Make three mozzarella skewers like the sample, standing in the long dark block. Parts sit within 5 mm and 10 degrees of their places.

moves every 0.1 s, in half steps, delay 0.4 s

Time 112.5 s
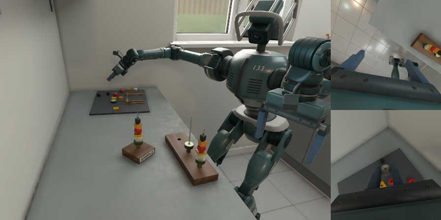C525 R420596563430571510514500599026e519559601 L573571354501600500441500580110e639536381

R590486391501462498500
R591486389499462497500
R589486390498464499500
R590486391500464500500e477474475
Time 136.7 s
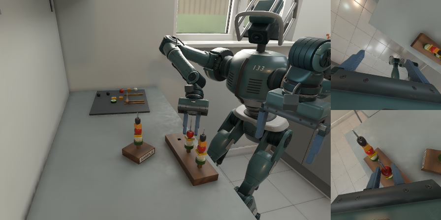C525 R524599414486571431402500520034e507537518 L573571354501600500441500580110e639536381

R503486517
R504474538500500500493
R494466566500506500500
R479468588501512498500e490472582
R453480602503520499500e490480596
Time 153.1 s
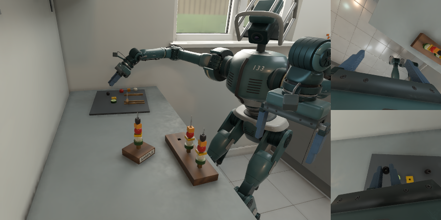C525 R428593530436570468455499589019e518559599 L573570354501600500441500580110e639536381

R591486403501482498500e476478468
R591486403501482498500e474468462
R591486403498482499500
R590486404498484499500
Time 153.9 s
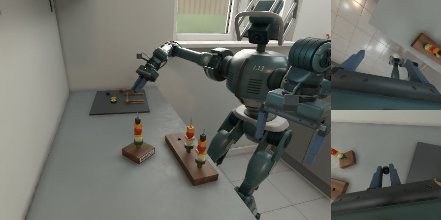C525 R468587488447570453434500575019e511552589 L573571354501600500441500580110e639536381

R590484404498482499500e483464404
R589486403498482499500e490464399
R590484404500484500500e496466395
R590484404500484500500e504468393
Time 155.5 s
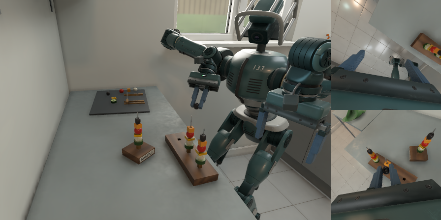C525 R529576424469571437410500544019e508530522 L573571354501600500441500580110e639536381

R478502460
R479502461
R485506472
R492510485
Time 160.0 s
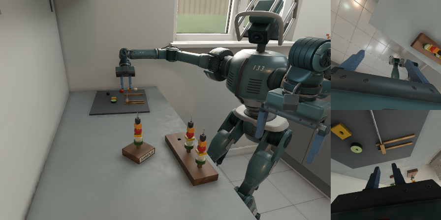C525 R447604541512577437598499517032e513561594 L573571354501600500441500580110e639536381

R501516498
R503532499500500500490e500498500 Le498500499
R503540499
R503536499
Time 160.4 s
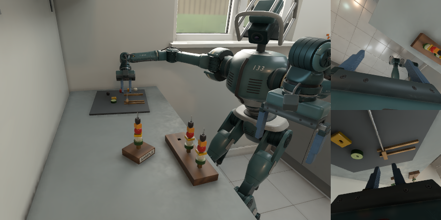C525 R447608541511577437599500516032e514562594 L573571354501600500441500580110e639536381

R502536501
R500530500
R500518500
hold
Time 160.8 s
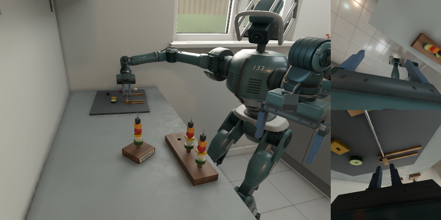C525 R448615541511577437599500516022e513562594 L573571354501600500441500580110e639536381

hold
R500498500500500500478
hold
hold
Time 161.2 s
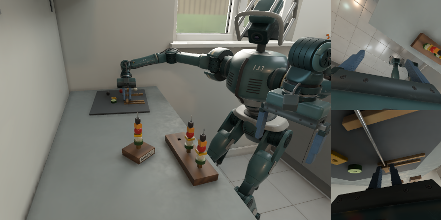C525 R448620541511577437599500516022e513563594 L573571354501600500441500580110e639536381

hold
hold
hold
R500478500
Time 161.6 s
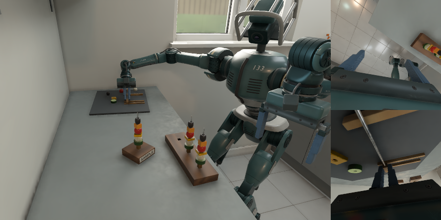C525 R448619541511577437599500516011e513563594 L573571354501600500441500580110e639536381

R502450496499498502500
R512422486497488510500
R524408470496474521500
R539424444491454536500
R555450420487438549500
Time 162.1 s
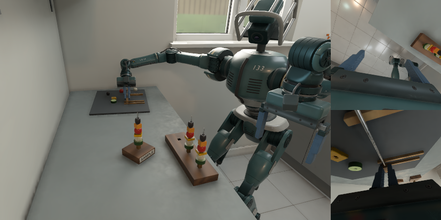C525 R448616541511576436599500516011e513563594 L572571354501600500441500580110e639536381

R563478411484430555500
R564494409485428557500
R563504411483430556500
R563508411482432558500
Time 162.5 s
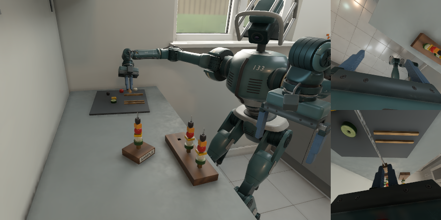C525 R454600532512576436589521540011e516560597 L573571354501600500441500580110e639536381

R564506409481432560500
R563506411482432558500e487494482
R563506411480432557500e479490474
R563504411479432559500
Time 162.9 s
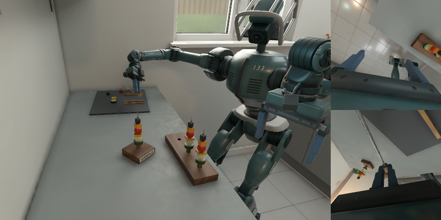C525 R470599510515573433533560573011e516561597 L573571354501600500441500580110e639536381

R563506411479434561500
R563506411479434561500
R563504411479434561500
R564504409478436563500
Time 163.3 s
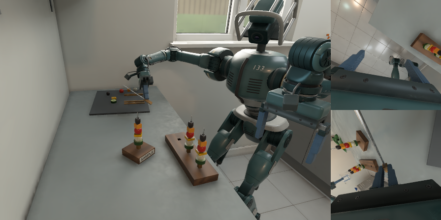C525 R482600493517570431475571566011e514560594 L573571354501600500441500580110e639536381

R563506411476438562500e469498437
R562506412476438562500
R560506416477440560500
R553510426479448552500
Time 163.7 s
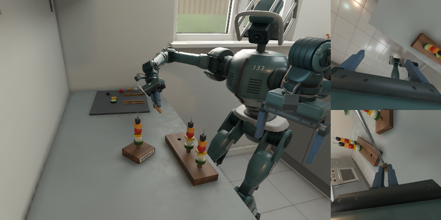C525 R496601473521568430421554529011e507560585 L573571354501600500441500580110e639536381

R537522449485464535500
R518532473491482518500
R507524490496494507500
hold
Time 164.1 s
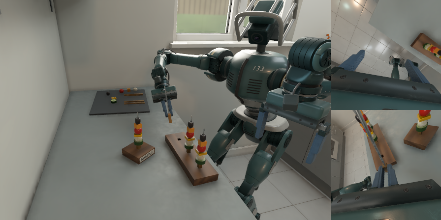C525 R509603455523565428403513481011e501560571 L573571354501600500441500580110e639536381

R499500502
hold
R497500501500500500500
hold
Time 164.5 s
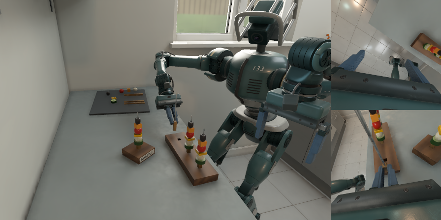C525 R513608449524564427405500468011e499563563 L572571354501600500441500580110e639536381

R504500493
R509500478
R513500464
R518502455
R519504458
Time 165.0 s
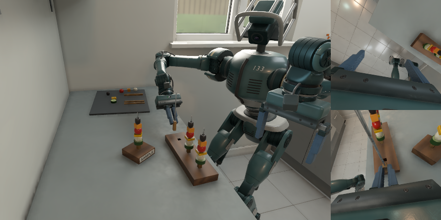C525 R512608449524564427405499468011e499563564 L573571354501600500441500580110e639536381

R513506469
R507510481
R502516492
R501522498
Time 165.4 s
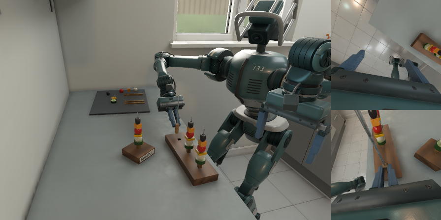C525 R515608443524564427405500468011e498563556 L573571354501600500441500580110e639536381

R500528500e499502497
R500528500e500504496
R500526500
R500520500503500499517
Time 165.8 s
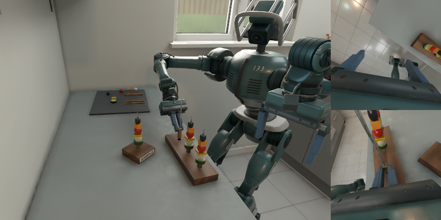C525 R517611438524564427405499468011e497564551 L573571354501600500441500580110e639536381

R500508500
R500502500500500500500
hold
hold
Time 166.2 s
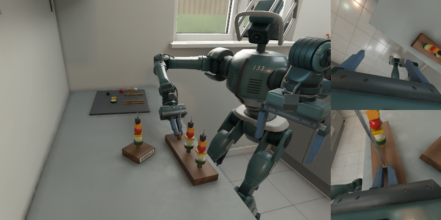C525 R517616438524564427405500468011e497565551 L573571354501600500441500580110e639536381

hold
hold
hold
R496480512
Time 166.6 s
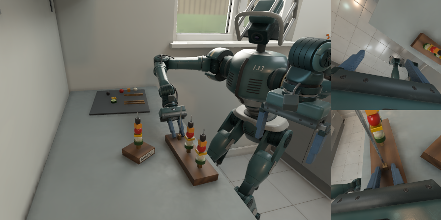C525 R517617438524565428405500468028e497566550 L573571354501600500441500580110e639536381

R491458527500500500521
R479438547
R466430564500502500500
R444446581502508501500
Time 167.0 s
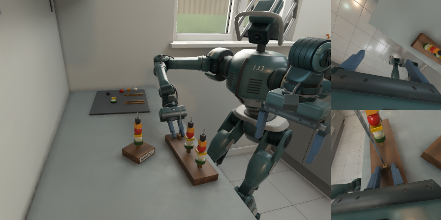C525 R517617438524565428405500468028e497566550 L573571354501600500441500580110e639536381

R425470592502514501500
R411486597502516501500
R408492599504516500500e537496579
R408494599504518500500
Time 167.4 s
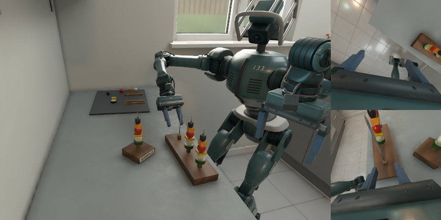C525 R512605447523564427405500469049e498562561 L573571354501600500441500580110e639536381

R409494597502518501500
R407496597502518501500
R407494597504518500500
R409494597504518500500
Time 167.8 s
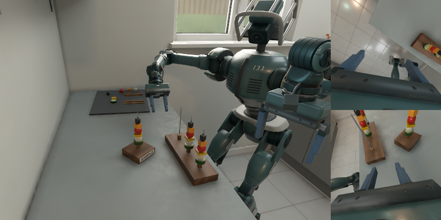C525 R495601468515566426402500480049e505562581 L573571354501600500441500580110e639536381

R408494599502518501500
R409496597503518499500
R407494597504518500500
R407494597504518500500e503494499
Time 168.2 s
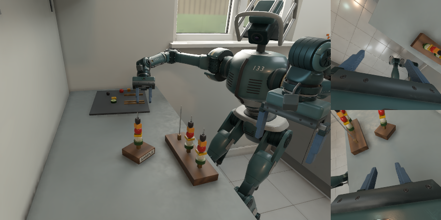C525 R472599492504568426400500495049e514563594 L573571354501600500441500580110e639536381

R409496597502518501500e495492493
R409500597502518501500
R411512592504516500500
R427544575503514499500
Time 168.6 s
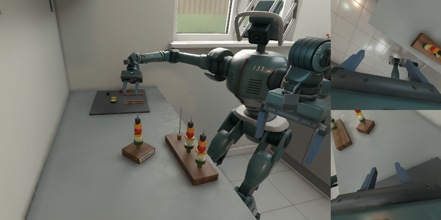C525 R452598513494569428400500508049e515563597 L573571354501600500441500580110e639536381

R445572555502512501500
R469576531
R488560510
R497532501
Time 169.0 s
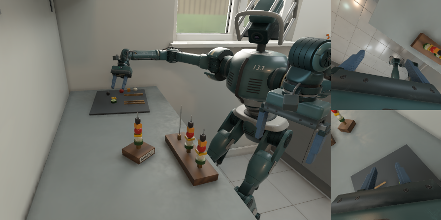C525 R435598531486570430402500519049e513562594 L573571354501600500441500580110e639536381

R500510500
hold
hold
R499514502501502498497
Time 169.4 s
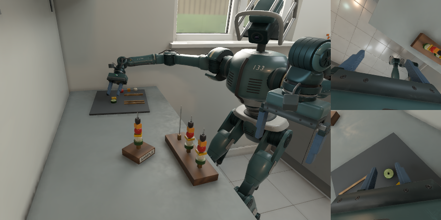C525 R427612539483570431403500524049e510566590 L573571354501600500441500580110e639536381

R499528502
R497534501501502498497
R500530500
R500522500500500500497
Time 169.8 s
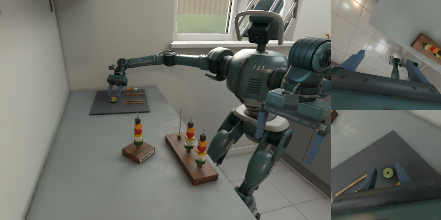C525 R427614539482571431403499524048e510566590 L573571354501600500441500580110e639536381

R500514500
R500506500500500500497
hold
R500500500500500500497
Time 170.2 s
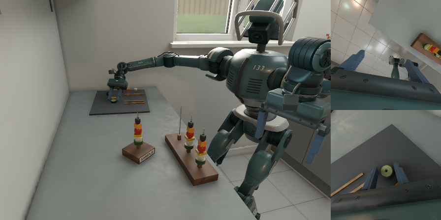C525 R427620539482571432403500525040e510568588 L573571354501600500441500580110e639536381

hold
R500500500500500500497
hold
R500490500
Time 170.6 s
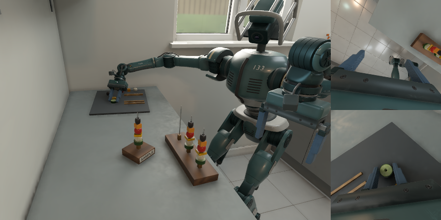C525 R427622539482571432403500525034e509569588 L573571354501600500441500580110e639536381

R500470500500500500497
R504440496
R513414487500498500500
R530406468500496500500
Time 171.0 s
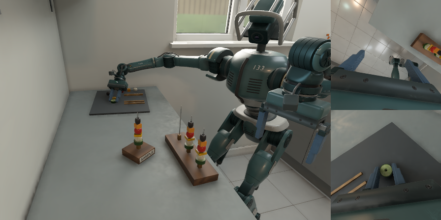C525 R427621539482571432403500525032e509569588 L573571354501600500441500580110e639536381

R552414445500494500500
R571432426500492500500
R583456414500492500500
R588472410500490500500
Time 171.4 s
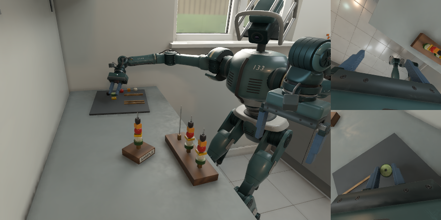C525 R429607537483571432403500525031e511566591 L573571354501600500441500580110e639536381

R589476408498490499500e507490508 Le500502500
R588478405498490499500
R589478406500490500500
R589478406500490500500
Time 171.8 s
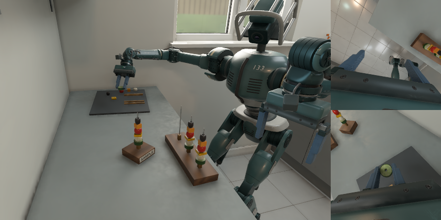C525 R445595521486571431402500520031e516562597 L573571354501600500441500580110e639536381

R589476406498490499500
R589478406498490499500
R589478406500490500500e470484458
R589478408500490500500e467478450
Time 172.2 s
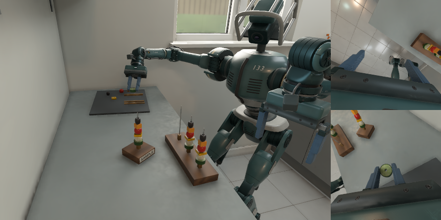C525 R464590501491571430401500512031e516561597 L573571354501600500441500580110e639536381

R589478408499490497500e466474443
R589478408499492497500
R589478408500492500500
R586478409499490502500
